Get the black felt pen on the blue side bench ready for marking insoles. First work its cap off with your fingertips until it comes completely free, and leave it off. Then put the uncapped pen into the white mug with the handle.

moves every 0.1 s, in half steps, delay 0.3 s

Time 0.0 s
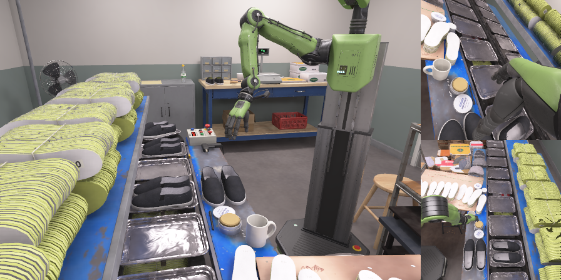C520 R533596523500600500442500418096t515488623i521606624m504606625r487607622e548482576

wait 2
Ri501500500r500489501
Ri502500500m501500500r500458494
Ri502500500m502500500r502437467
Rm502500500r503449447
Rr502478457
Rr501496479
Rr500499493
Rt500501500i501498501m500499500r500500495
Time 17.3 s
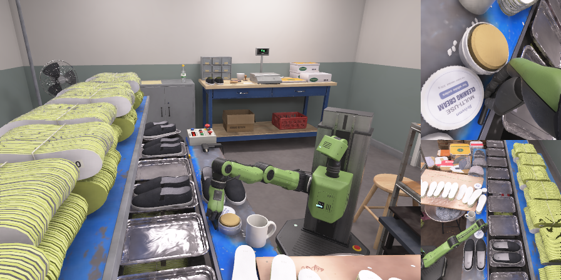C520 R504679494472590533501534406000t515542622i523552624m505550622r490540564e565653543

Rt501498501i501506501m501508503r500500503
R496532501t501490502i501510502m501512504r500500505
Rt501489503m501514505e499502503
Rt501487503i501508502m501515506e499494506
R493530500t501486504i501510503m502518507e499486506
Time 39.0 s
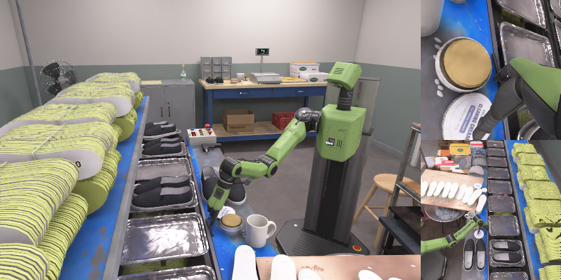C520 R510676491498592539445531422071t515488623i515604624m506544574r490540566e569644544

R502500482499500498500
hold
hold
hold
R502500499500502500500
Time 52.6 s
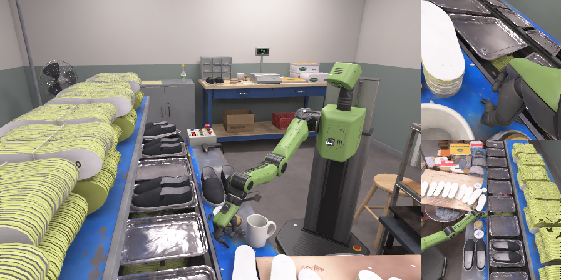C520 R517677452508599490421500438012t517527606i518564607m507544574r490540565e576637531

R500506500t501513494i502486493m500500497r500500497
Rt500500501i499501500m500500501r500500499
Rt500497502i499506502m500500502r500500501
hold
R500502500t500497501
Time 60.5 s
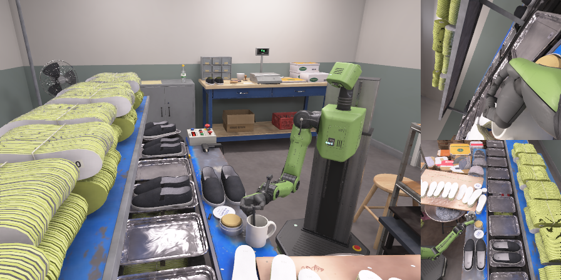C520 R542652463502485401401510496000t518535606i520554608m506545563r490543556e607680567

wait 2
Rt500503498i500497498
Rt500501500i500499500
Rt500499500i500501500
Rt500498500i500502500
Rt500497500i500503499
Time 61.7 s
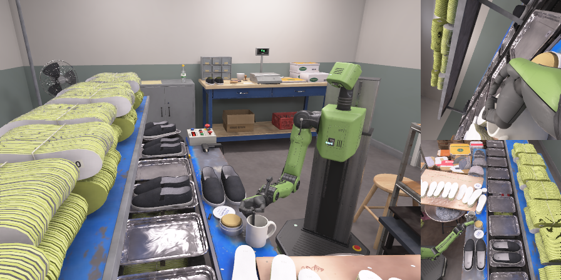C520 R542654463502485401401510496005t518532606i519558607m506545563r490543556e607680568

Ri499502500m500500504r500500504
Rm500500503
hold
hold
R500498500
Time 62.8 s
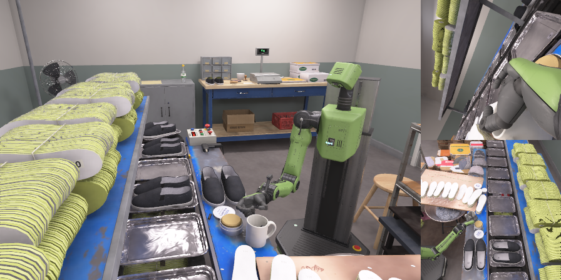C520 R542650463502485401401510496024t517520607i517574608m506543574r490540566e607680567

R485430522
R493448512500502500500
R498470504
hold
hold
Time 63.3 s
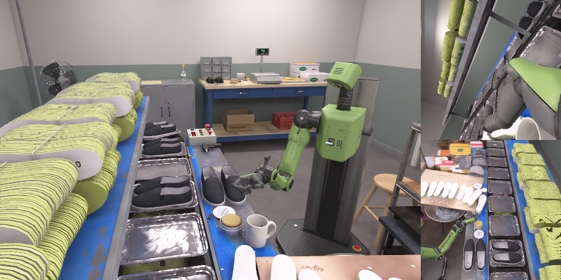C520 R538630469500485401400510499024t517520607i517574608m506543574r490540566e598678567

hold
hold
hold
hold
hold
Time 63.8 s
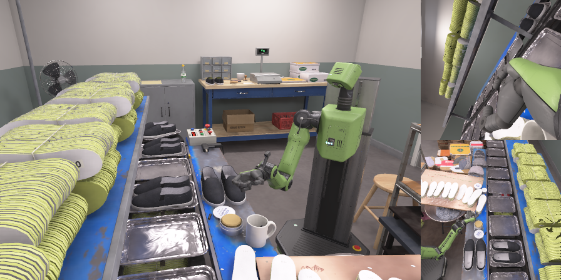C520 R538628469499485401400510499024t517520607i517574608m506543574r490540566e597677566

hold
hold
hold
hold
hold
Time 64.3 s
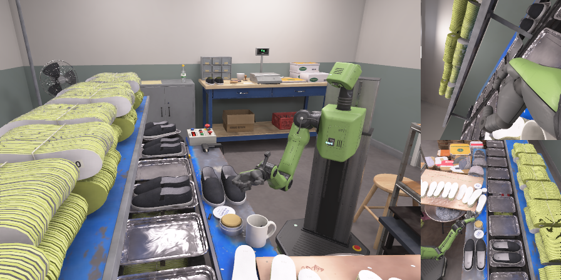C520 R538628469499485401400510499024t517520607i517574608m506543574r490540566e597677566

done
